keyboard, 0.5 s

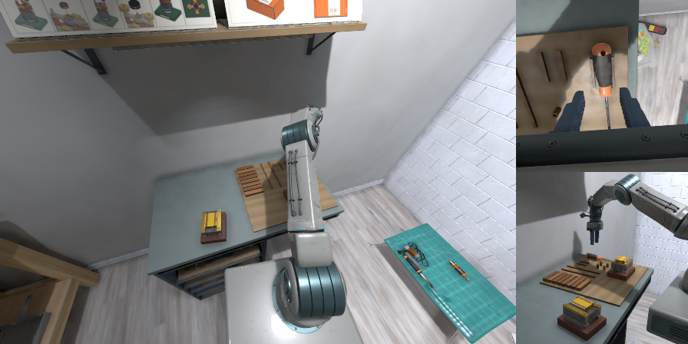R 253 629 749, -1 100 -1, 95 2 31, 44. Base. Camera 749, 0 73 68, 100 0 0

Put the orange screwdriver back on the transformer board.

esc
